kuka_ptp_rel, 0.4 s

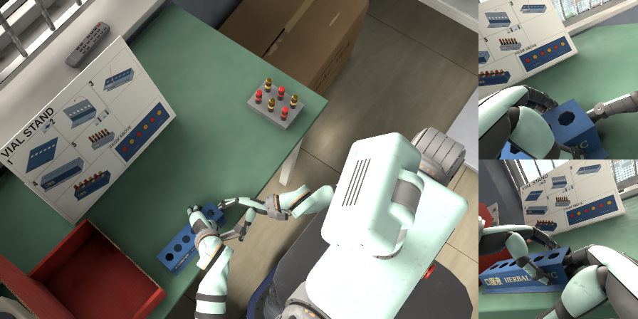R joints 3 16 -45 109 2 -23 91, 360 65 19, 11 92 -37, 99 -10 3, 81, tips 13 -11 103, 18 89 104, 1 87 106. L joints 17 37 -39 124 30 -71 85, 414 86 23, 6 -43 -90, -100 2 -8, 52, tips 14 -6 105, 18 -71 105, 3 -70 105. Torso joints 212. Base. Camera 121 333 1367, 23 -30 -93, -77 -63 1

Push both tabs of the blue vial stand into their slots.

R: PTP_REL {A1 -0.92, A2 2.61, A3 0.85, A4 3.23, A5 1.08, A6 -0.39, A7 0.09}
R: SET_middle({middle_x -0.6, middle_y 1.5, middle_z -0.8})
L: PTP_REL {A1 -0.21, A2 0.04, A3 -0.04, A4 0.06, A5 -0.22, A6 0.16, A7 -0.04}
L: GRIP(36.5)
L: SET_thumb({thumb_x 0.1, thumb_y -1.6, thumb_z 0.0})
